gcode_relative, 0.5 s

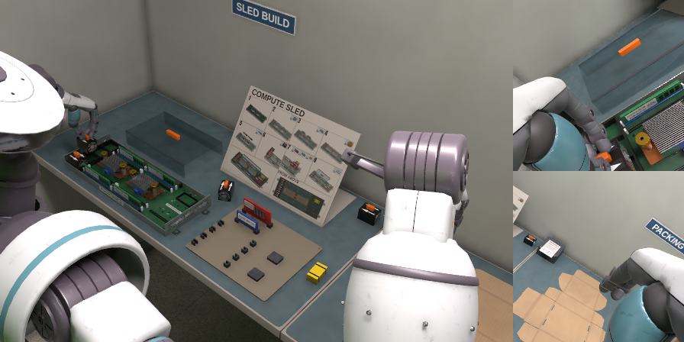R 429 -545 531, 0 0 -100, 100 0 0, 119, tips 21 -14 152, 30 130 154, 6 130 155. L 579 665 111, -3 0 -100, -100 -1 3, 5, tips 21 -45 153, 33 -71 154, 9 -71 154. Base. Camera -206 -756 1133, 60 52 -60, 67 -75 2

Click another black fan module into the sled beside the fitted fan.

T2 G91 G1 X-2.3 Y0.8 Z-12.2 A-0.5 B-1.7 C0.0 S0.0
